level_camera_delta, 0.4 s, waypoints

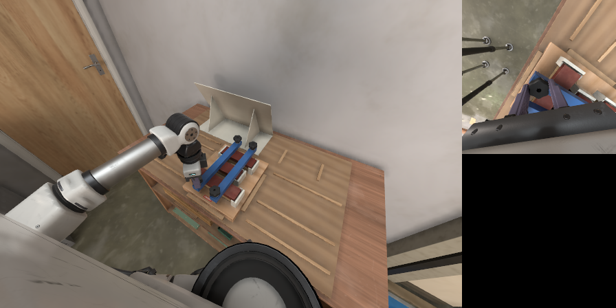R -121 460 314, 0 100 0, -21 0 98, 37. Base. Camera 591, 0 72 69, 100 0 0

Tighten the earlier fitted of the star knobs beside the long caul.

R499500501500540500491 B500500500
